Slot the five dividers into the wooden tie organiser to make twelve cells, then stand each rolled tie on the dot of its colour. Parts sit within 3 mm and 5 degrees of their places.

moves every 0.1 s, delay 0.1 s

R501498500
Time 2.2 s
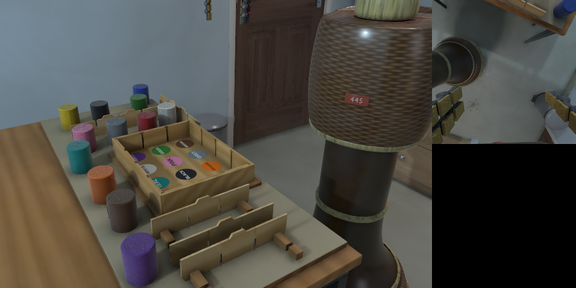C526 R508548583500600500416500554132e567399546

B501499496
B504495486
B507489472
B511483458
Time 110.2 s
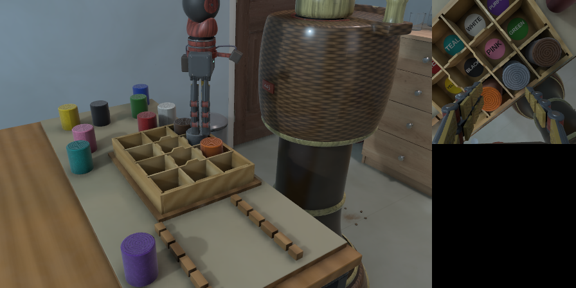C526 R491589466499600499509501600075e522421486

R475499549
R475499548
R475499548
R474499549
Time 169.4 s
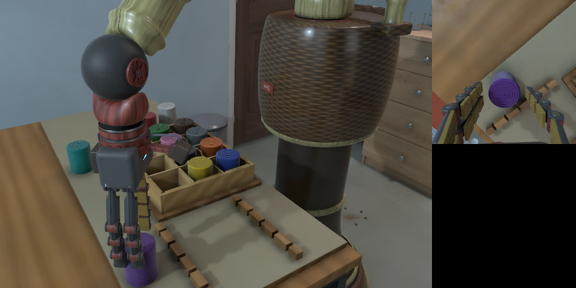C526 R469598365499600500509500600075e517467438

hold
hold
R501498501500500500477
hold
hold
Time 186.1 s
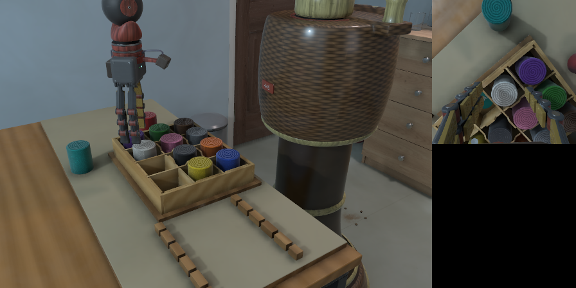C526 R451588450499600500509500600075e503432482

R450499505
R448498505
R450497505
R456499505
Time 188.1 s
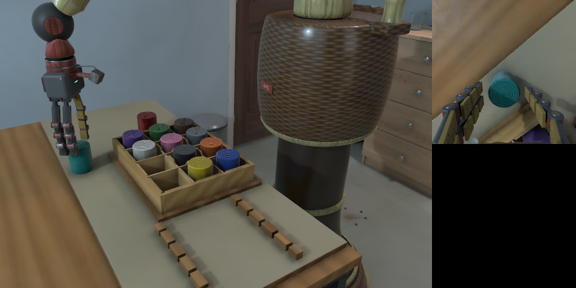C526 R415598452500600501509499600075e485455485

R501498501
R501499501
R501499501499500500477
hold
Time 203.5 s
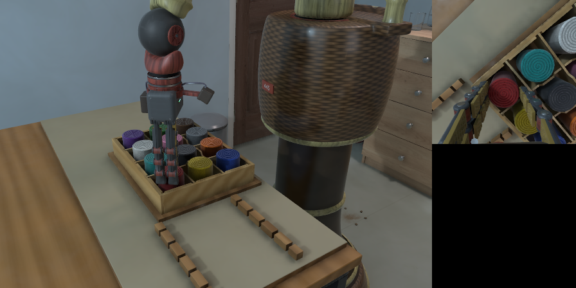C526 R476596419499600500509500600054e516439462

hold
hold
hold
hold
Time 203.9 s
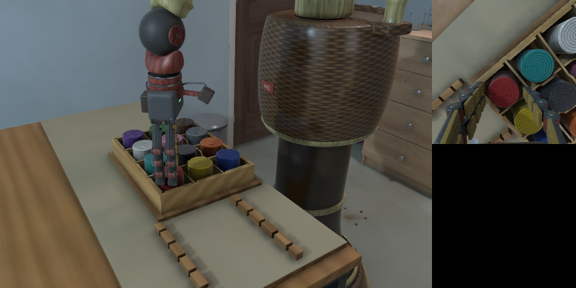C526 R476596419499600500509500600072e516439462

R501498501
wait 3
R500493501500500500540
R500486501500500500540
R500474501500500500540
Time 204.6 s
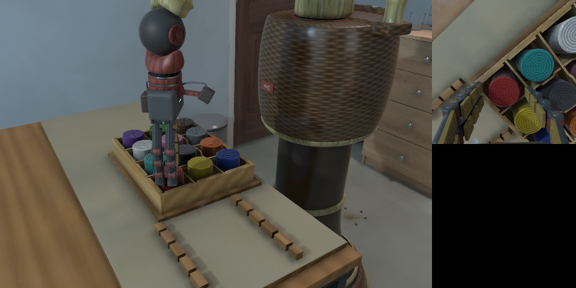C526 R477596419499600500509500600074e516438462

R502464503500500500540
R505454506499500500540
R511452511500500499540
R516459517500500499540
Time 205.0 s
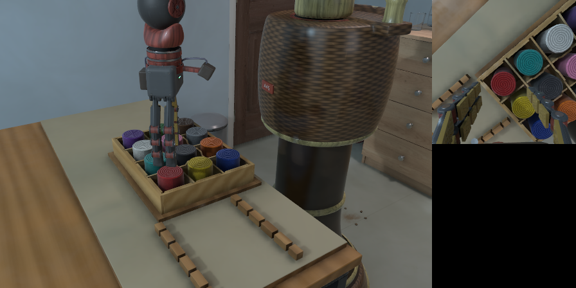C526 R477582420499600500509500600085e520428466

R519471520501500500539
R517483517
R512490511
R506496506500500499500
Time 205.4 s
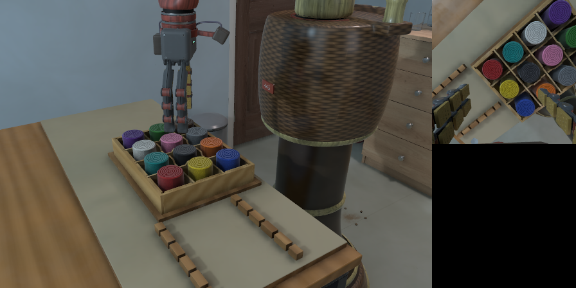C526 R484570427498600500509501600119e527416474

hold
hold
hold
R501498502
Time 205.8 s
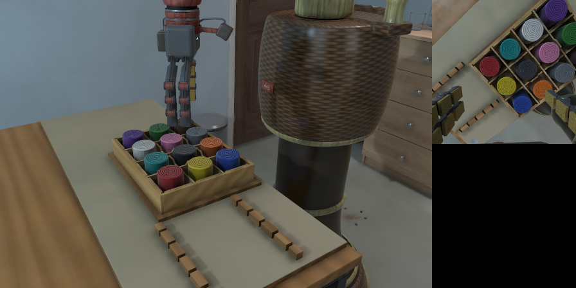C526 R485569428499600500509500600132e528415475

hold
hold
hold
hold
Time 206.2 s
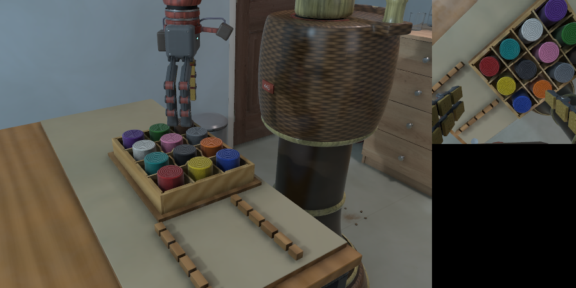C526 R485569428499600500509500600132e528415475

hold
hold
hold
hold
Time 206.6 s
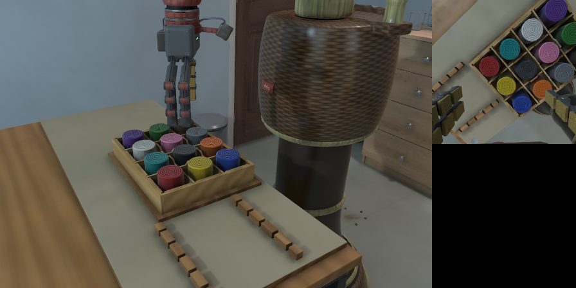C526 R485569428499600500509500600132e528415475

hold
hold
hold
hold
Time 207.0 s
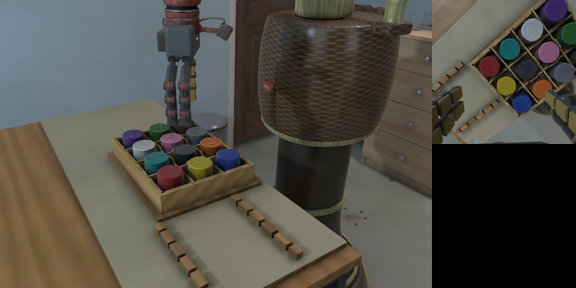C526 R485569428499600500509500600132e528415475

done
